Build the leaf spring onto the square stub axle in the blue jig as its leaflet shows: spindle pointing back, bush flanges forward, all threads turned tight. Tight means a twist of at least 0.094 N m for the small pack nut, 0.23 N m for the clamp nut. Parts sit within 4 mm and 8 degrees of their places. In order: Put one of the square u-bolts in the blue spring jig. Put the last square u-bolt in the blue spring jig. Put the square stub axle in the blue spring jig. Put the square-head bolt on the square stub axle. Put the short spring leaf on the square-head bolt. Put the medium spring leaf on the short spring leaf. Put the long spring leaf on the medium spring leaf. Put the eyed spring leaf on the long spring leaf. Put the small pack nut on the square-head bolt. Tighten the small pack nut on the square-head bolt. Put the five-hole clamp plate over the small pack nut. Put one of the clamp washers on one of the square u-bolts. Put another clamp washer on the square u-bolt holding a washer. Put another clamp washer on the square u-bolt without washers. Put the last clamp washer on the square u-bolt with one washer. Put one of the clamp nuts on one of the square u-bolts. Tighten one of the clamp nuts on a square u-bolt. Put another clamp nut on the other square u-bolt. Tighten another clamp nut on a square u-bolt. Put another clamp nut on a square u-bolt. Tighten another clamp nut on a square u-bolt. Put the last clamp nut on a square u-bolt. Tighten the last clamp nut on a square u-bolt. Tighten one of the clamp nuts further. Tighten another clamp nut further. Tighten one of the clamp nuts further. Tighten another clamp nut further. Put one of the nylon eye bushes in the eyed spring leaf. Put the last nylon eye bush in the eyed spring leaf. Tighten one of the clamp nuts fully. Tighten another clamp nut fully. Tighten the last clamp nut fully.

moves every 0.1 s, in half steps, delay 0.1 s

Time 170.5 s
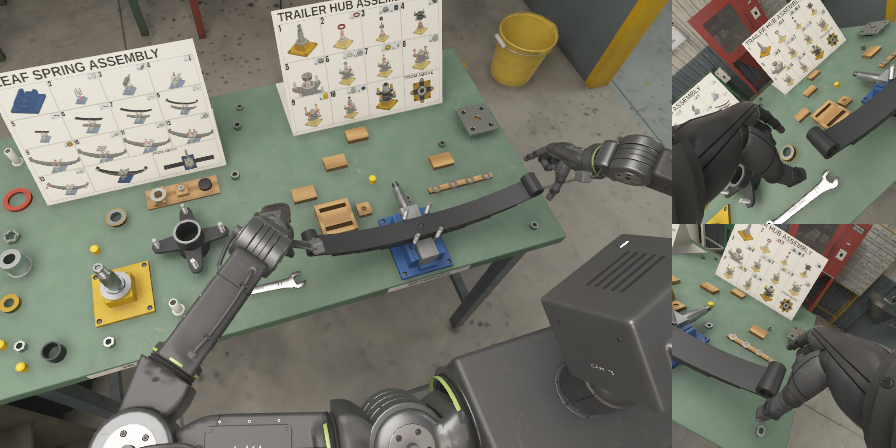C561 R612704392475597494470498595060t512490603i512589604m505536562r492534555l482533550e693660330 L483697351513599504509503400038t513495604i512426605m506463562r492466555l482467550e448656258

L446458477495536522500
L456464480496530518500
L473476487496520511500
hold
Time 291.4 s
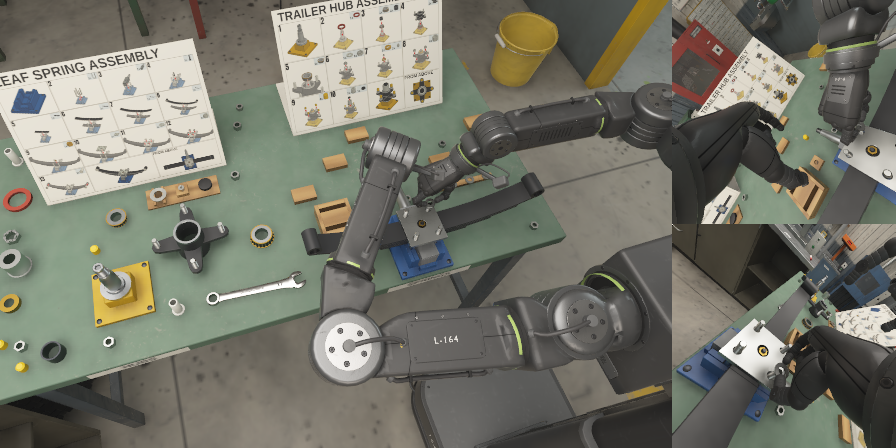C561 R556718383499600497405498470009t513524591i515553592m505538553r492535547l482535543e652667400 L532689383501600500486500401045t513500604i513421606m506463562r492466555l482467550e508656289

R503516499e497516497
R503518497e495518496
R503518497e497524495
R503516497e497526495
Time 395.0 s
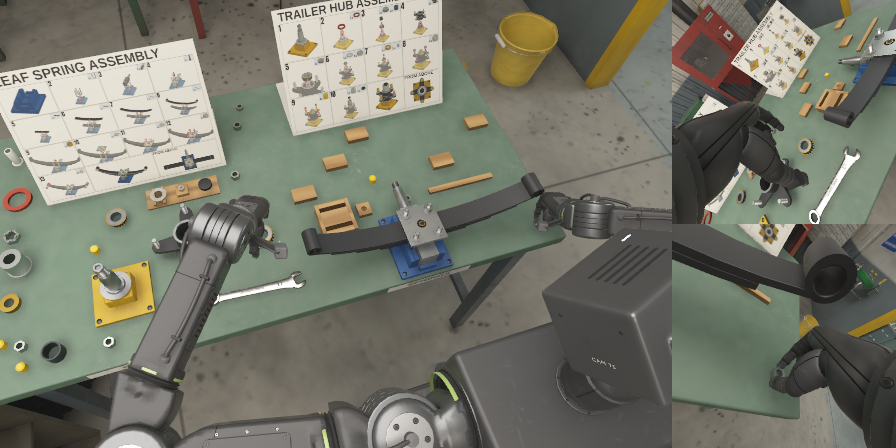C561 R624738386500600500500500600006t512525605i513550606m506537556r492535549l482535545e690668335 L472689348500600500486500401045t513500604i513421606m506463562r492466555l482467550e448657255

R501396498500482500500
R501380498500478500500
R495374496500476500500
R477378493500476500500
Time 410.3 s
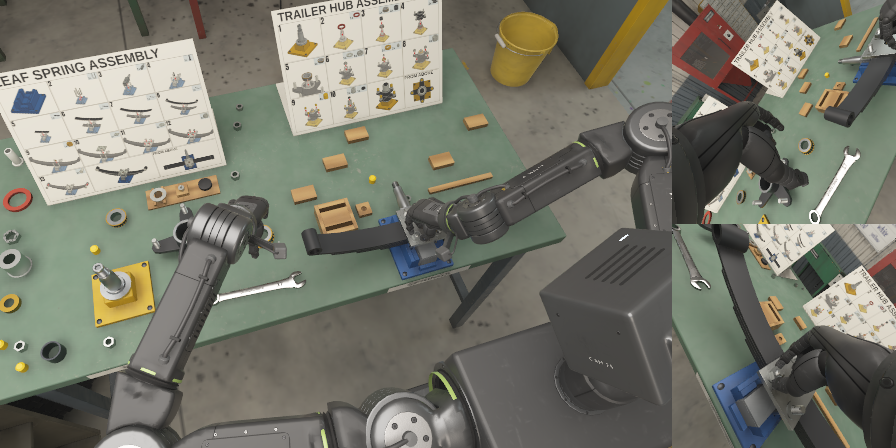C561 R548719365499600500432500574005t509525605i516549606m506537562r492535555l482534549e633649372 L472689348501600500486500401045t513500604i513421606m506463562r492466555l482467550e448657255

Rt503498500i499502500
Rt502495500i499505500
Rt500496500i500504500
Rt495498500i505502500
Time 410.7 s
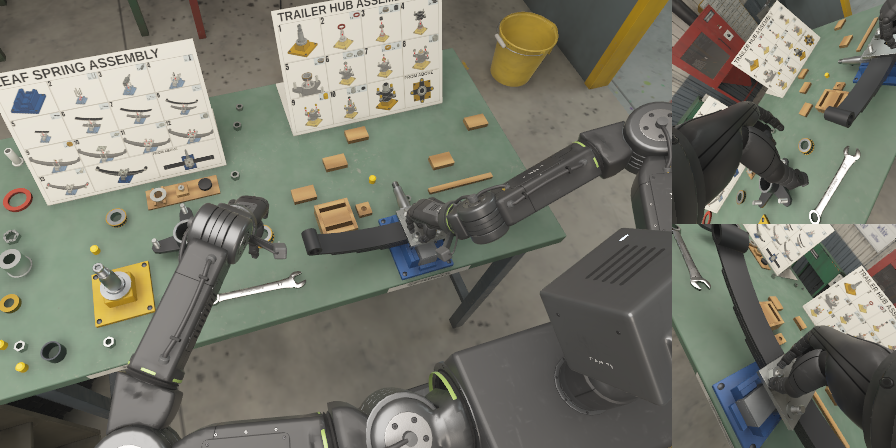C561 R548719365499600500432500574009t513523605i513552606m506537562r492535555l482534549e633649372 L472689348501600500486500401045t513500604i513421606m506463562r492466555l482467550e448657255

Rt490502500i510498500
Rt487505500i511495500
Rt491507500i508494499
Rt497507500i502493499
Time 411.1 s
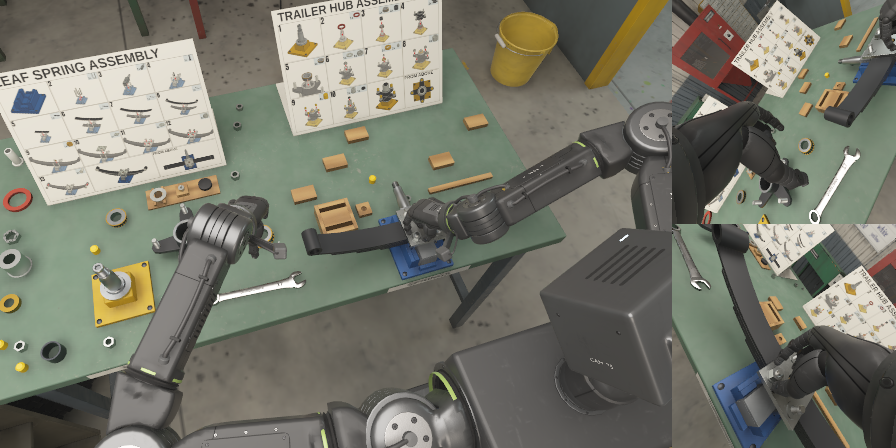C561 R548719365499600500432500574009t505522605i522552607m506537562r492535555l482534549e633649372 L472689348501600500486500401045t513500604i513421606m506463562r492466555l482467550e448657255

Rt504509499i497492498
Rt507508499i495492498
Rt507505500i496495499
Rt507504500
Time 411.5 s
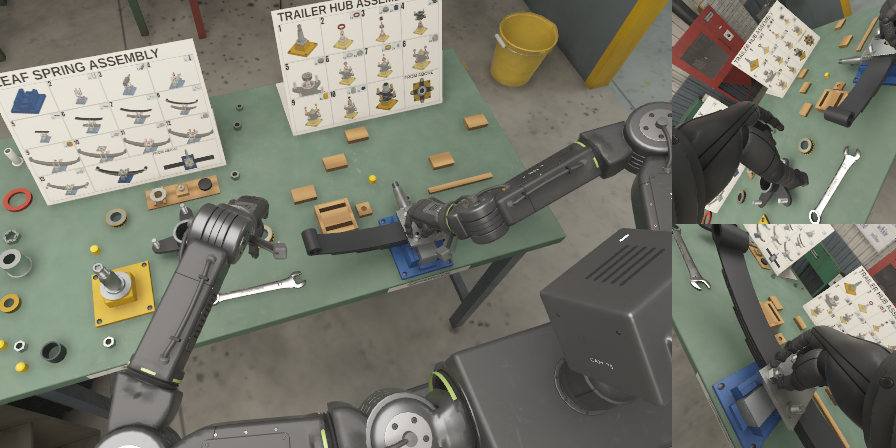C561 R548719365499600500432500574000t502530605i523546606m506537562r492535555l482534549e633649372 L472689348501600500486500401045t513500604i513421606m506463562r492466555l482467550e448657255

Ri496496498
Rt508504499
Rt508504499i495496498
Rt509505498i495495498
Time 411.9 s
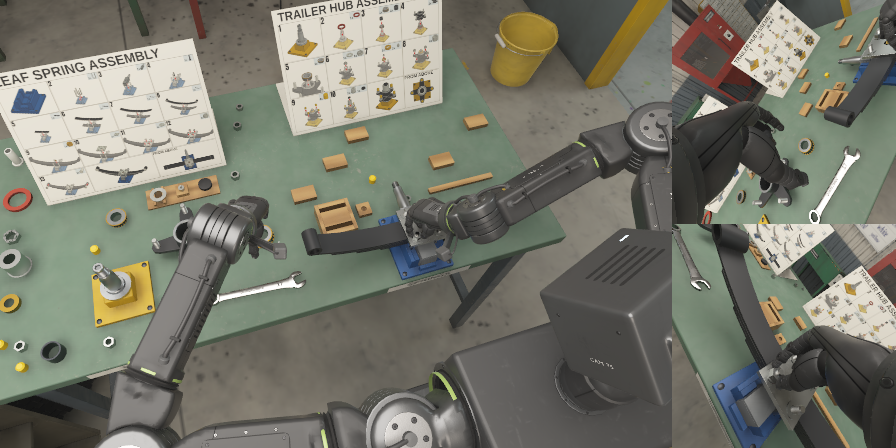C561 R548719365499600500432500574001t504528605i521547606m506537562r492535555l482534549e633649372 L472689348501600500486500401045t513500604i513421606m506463562r492466555l482467550e448657255

Rt509506498
Rt508507498i497494498
Rt507508498
Rt503499500i498501500
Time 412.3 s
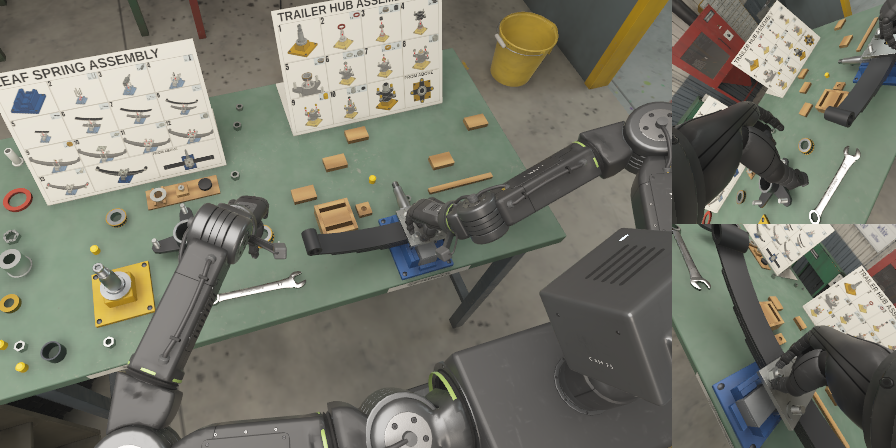C561 R548719365499600500432500574006t510525605i515550606m506537562r492535555l482534549e633649372 L472689348501600500486500401045t513500604i513421606m506463562r492466555l482467550e448657255

Rt503496500i499504500
Rt501496500i499505500
R503500499t498497500i503503500
Rt492500500i508500500
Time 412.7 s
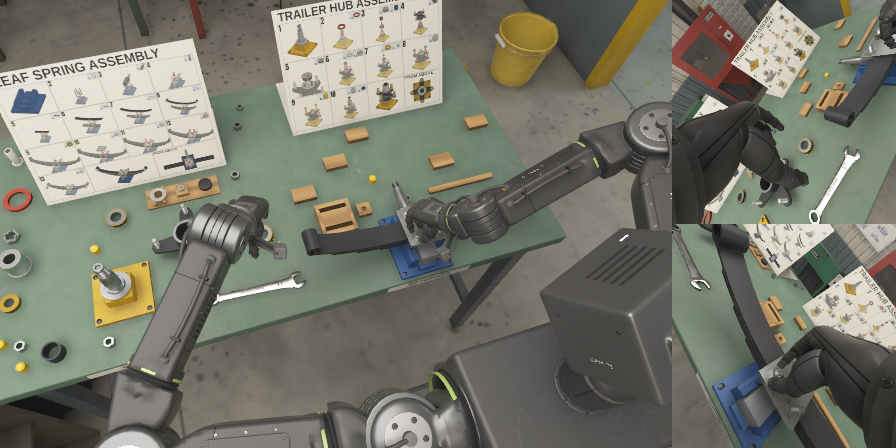C561 R548719365499600500432500574010t514522605i513553606m506537562r492535555l482534549e633649372 L472689348501600500486500401045t513500604i513421606m506463562r492466555l482467550e448657255

Rt488504500i512496500
Rt488506500i510494500
Rt494507499i504494499
Rt501508499i498492498
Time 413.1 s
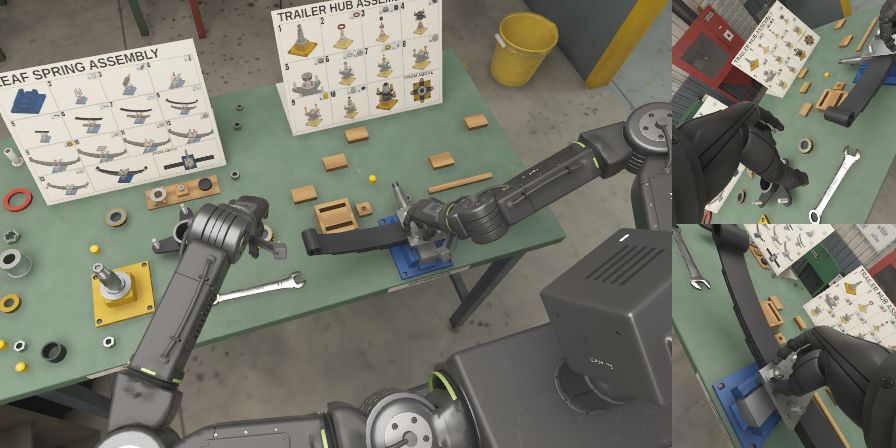C561 R548719365499600500432500574009t504522605i522552607m506537562r492535555l482534549e633650372 L472689348501600500486500401045t513500604i513421606m506463562r492466555l482467550e448657255

Rt507509499i495491498
Rt508505500i496494499
hold
Ri496496498
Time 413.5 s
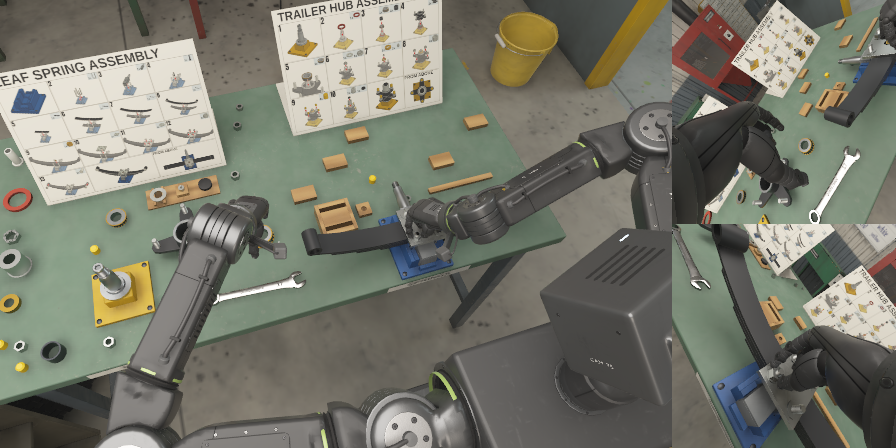C561 R548719365499600500432500574000t502529605i522546606m506537562r492535555l482534549e633650372 L472689348501600500486500401045t513500604i513421606m506463562r492466555l482467550e448657255

Rt507504499
Rt508504499i495496498
Rt509505499
Rt509505498i495495498
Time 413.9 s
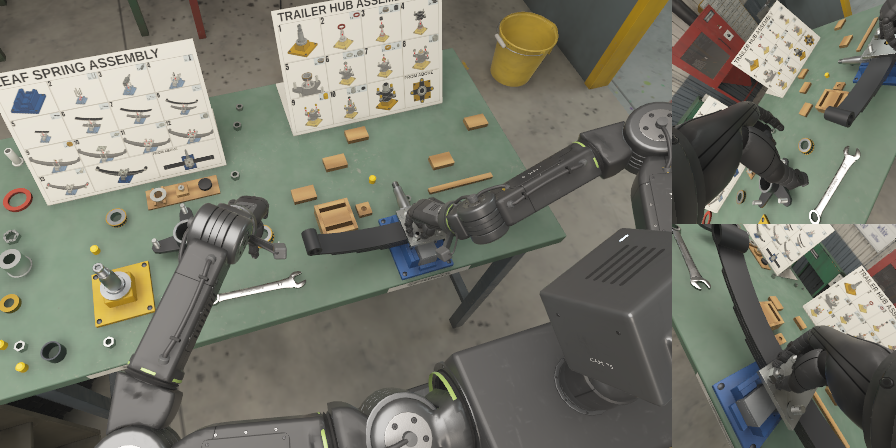C561 R548719365499600500432500574002t505527605i520548606m506537562r492535555l482534549e633650372 L472689348501600500486500401045t513500604i513421606m506463562r492466555l482467550e448657255

Rt508506498i496494498
Rt508507498
Rt504500500i498501500
Rt503498500i499503500
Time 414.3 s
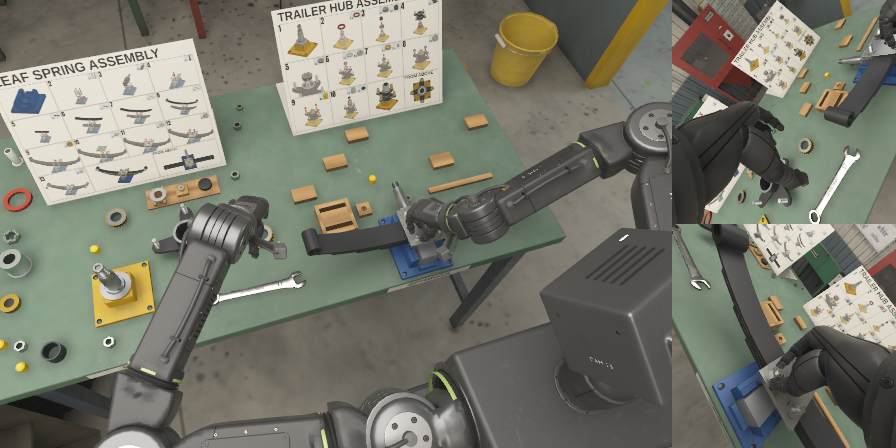C561 R548719365499600500432500574006t510525605i514550606m506537562r492535555l482534549e633650372 L472689348501600500486500401045t513500604i513421606m506463562r492466555l482467550e448657255

Rt502496500i500505500
Rt499496500i501503500
Rt494498500i506501500
Rt488502500i510498500
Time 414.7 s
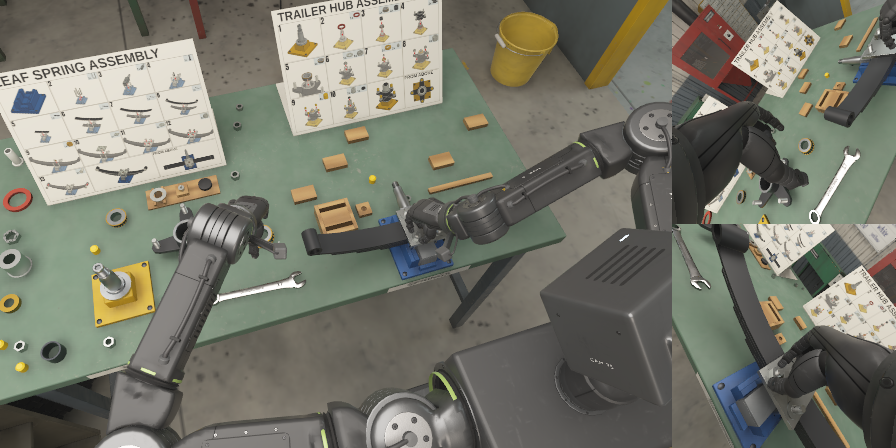C561 R548719365499600500432500574010t514522605i513553606m506537562r492535555l482534549e633650372 L472689348501600500486500401045t513500604i513421606m506463562r492466555l482467550e448657255

Rt487506500i511495500
Rt492507499i507494499
Rt500508499i501493499
Rt505509499i496491498
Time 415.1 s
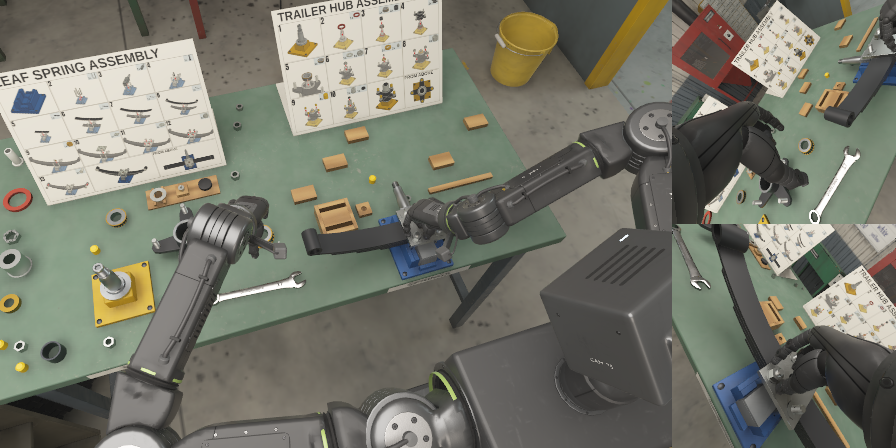C561 R548719365499600500432500574006t500525605i525550606m506537562r492535555l482534549e633650372 L472689348501600500486500401045t513500604i513421606m506463562r492466555l482467550e448657255

Rt507508499i495491498
Rt507504500i496495499
hold
Rt507503500i496496498
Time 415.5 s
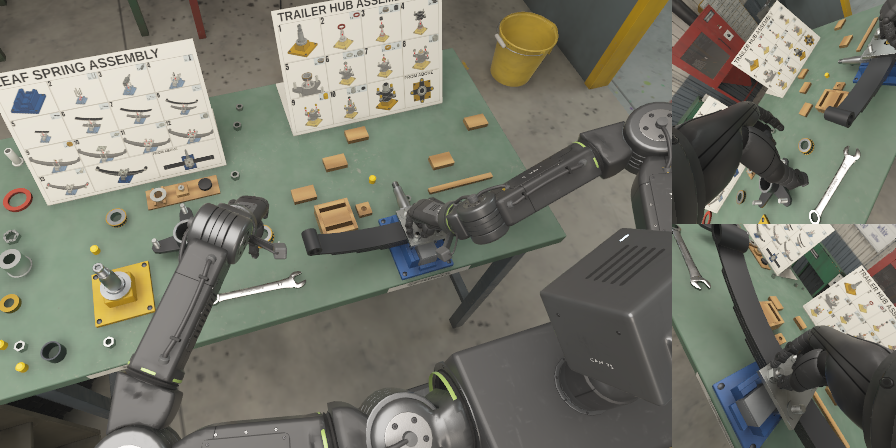C561 R548719365499600500432500574000t502530605i522546606m506537562r492535555l482534549e633650372 L472689348501600500486500401045t513500604i513421606m506463562r492466555l482467550e448657255

Rt508504499i496496498
Rt509504499i496496498
Ri495495498
Rt509506498
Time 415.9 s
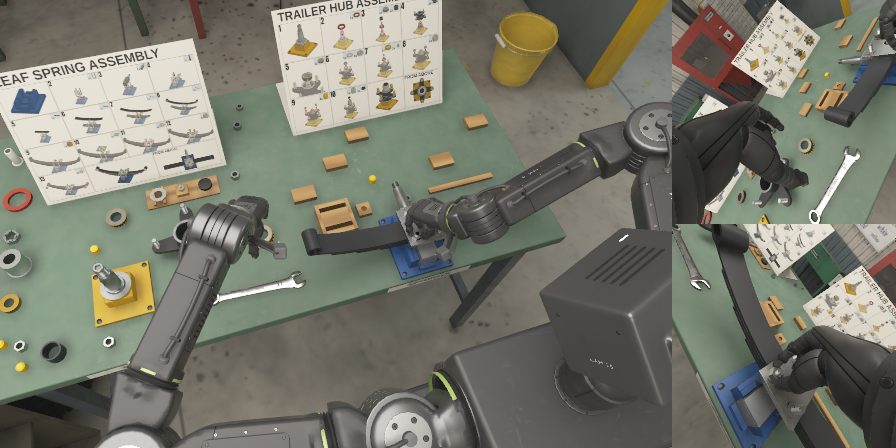C561 R548719365499600500432500574003t506527605i519548606m506537562r492535555l482534549e633650372 L472689348501600500486500401045t513500604i513421606m506463562r492466555l482467550e448657255

Rt508507498i497494498
hold
Rt503499500i498502500
Rt502496500i498505500
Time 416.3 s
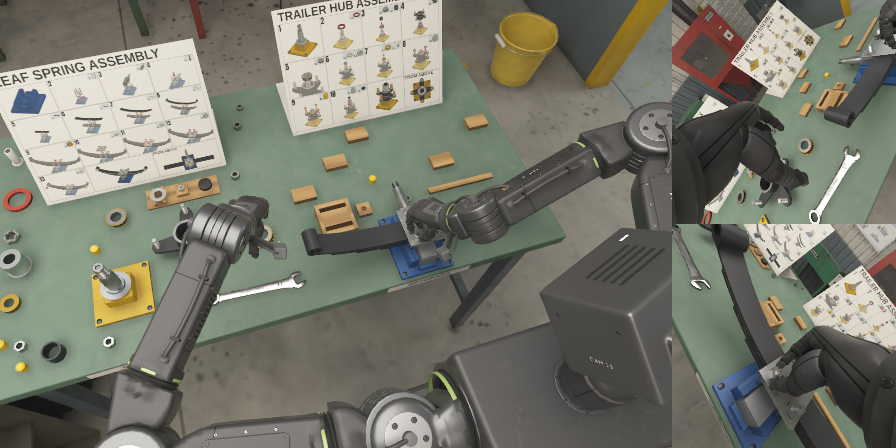C561 R548719365499600500432500574006t512525605i514550606m506537562r492535555l482534549e633650372 L472689348501600500486500401045t513500604i513421606m506463562r492466555l482467550e448657255

Rt501496500
Rt497497500i504503500
Rt491501500i509499500
Rt488504500i512496500
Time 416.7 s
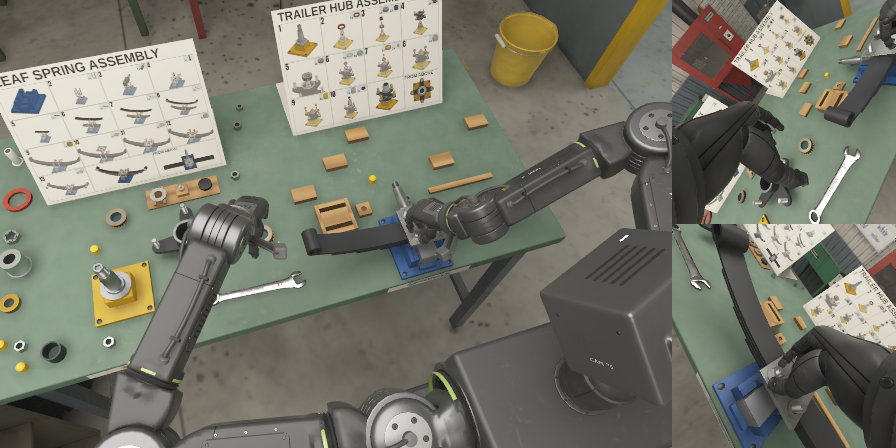C561 R548719365499600500432500574012t513521605i513554606m506537562r492535555l482534549e633650372 L472689348501600500486500401045t513500604i513421606m506463562r492466555l482467550e448657255

Rt490507500i509494500
Rt496507499i503493499
Rt503508499i498492498
Rt506509499i495491498
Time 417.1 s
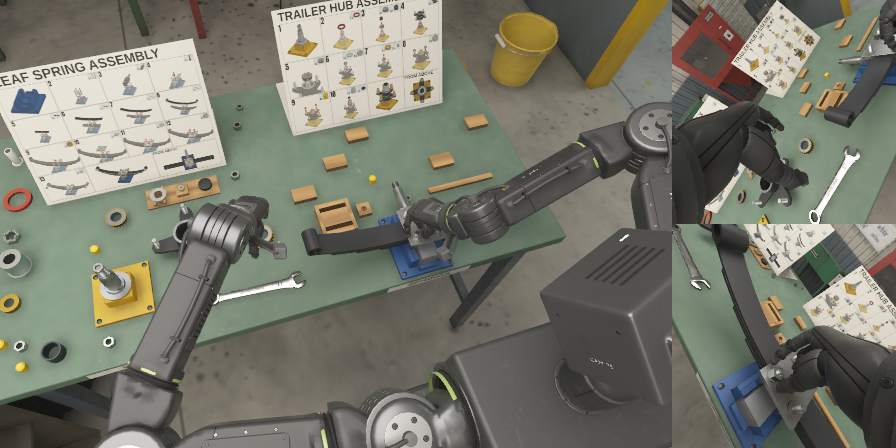C561 R548719365499600500432500574004t500526605i525549606m506537562r492535555l482534549e633650372 L472689348501600500486500401045t513500604i513421606m506463562r492466555l482467550e448657255

Rt507505500i496494499
hold
Rt507503500i496496498
Rt508504499
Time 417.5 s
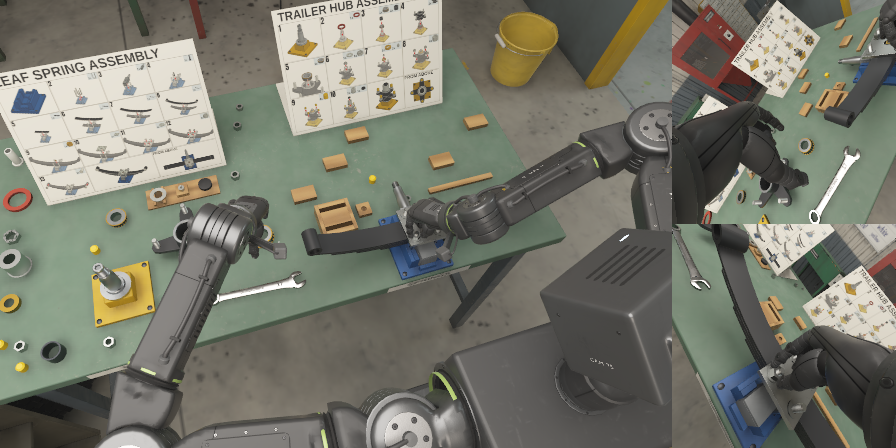C561 R548719365499600500432500574000t503529605i522546606m506537562r492535555l482534549e633649372 L472689348501600500486500401045t513500604i513421606m506463562r492466555l482467550e448657255

Rt508504499i495496498
Rt509505498i495495497
Rt509506498i495494498
hold
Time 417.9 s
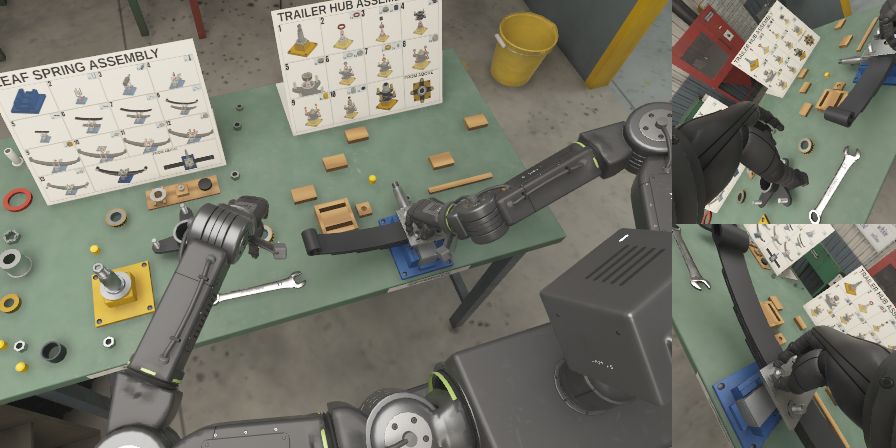C561 R548719365499600500432500574004t507526605i518549606m506537562r492535555l482534549e633650372 L472689348501600500486500401045t513500604i513421606m506463562r492466555l482467550e448657255

Rt507507498
Rt503500500i499500500
Rt502497500i499503500
Rt502496500i499505500
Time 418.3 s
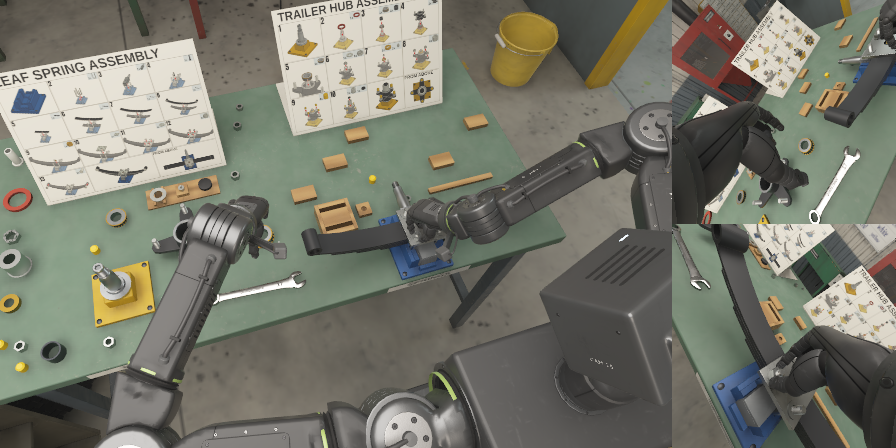C561 R548719365499600500432500574006t513524605i514550607m506537562r492535555l482534549e633650372 L472689348501600500486500401045t513500604i513421606m506463562r492466555l482467550e448657255

Rt498497499i501503499
Rt492499500i506501500
Rt488503500i511497500
Rt488506500i511495500
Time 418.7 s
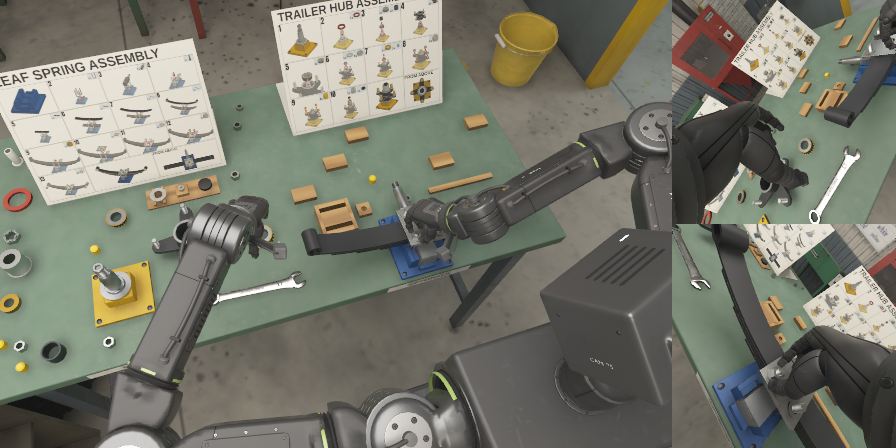C561 R548719365499600500432500574012t511521605i515554606m506537562r492535555l482534549e633650372 L472689348501600500486500401045t513500604i513421606m506463562r492466555l482467550e448657255

Rt494507500i506493499
Rt501508500i500493499
Rt506509499i496491498
Rt507508499i495492498
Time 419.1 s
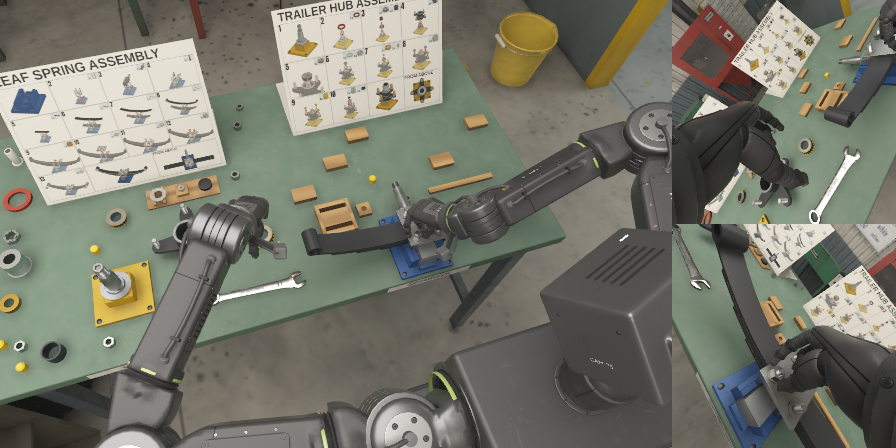C561 R548719365499600500432500574002t501527605i525547606m506537562r492535555l482534549e633650372 L472689348501600500486500401045t513500604i513421606m506463562r492466555l482467550e448657255

Rt507504500i496495499
hold
Rt508503499i496496498
Rt508504499i495496498
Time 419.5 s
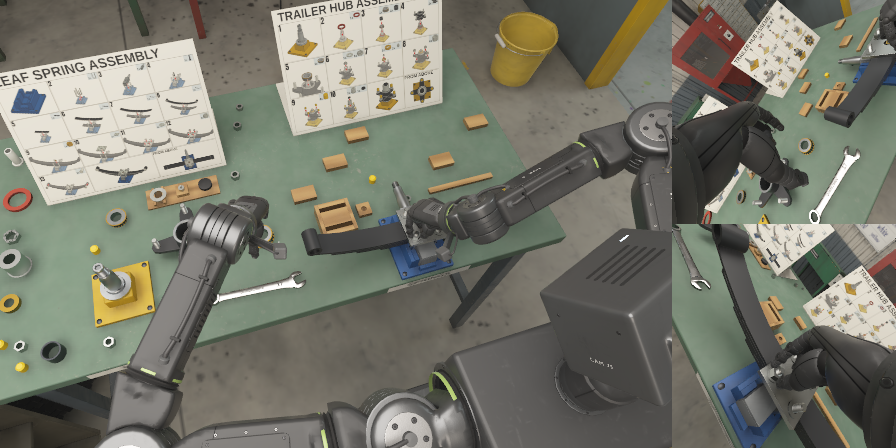C561 R548719365499600500432500574000t503529605i522547606m506537562r492535555l482534549e633649372 L472689348501600500486500401045t513500604i513421606m506463562r492466555l482467550e448657255

Rt509505498
Rt508506498i495495497
Rt508506498i496494498
Rt507507498
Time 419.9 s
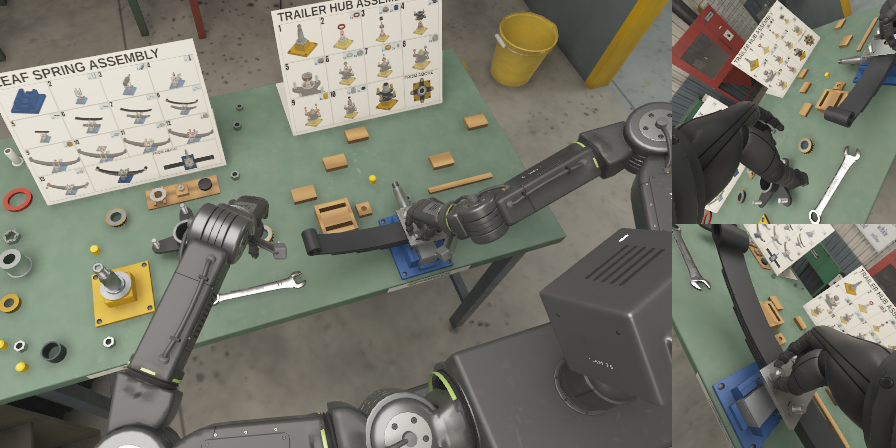C561 R548719365499600500432500574005t508526605i517549606m506537562r492535555l482534549e633650372 L472689348501600500486500401045t513500604i513421606m506463562r492466555l482467550e448657255

hold
Rt502498500i499502500
Rt501495500i499505500
R503500499t500496500
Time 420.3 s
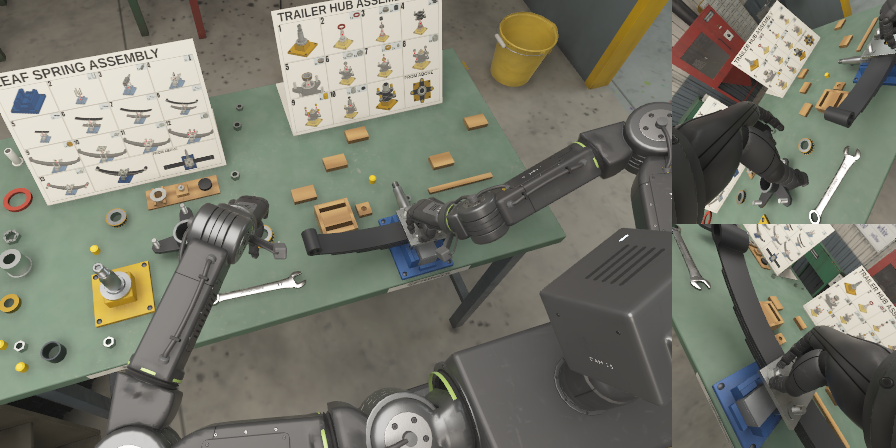C561 R548719365499600500432500574006t513525605i513551607m506537562r492535555l482534549e633650372 L472689348501600500486500401045t513500604i513421606m506463562r492466555l482467550e448657255

Rt495498500i505502500
Rt490502500i510498500
Rt487505500i512495500
Rt491507500i508494499
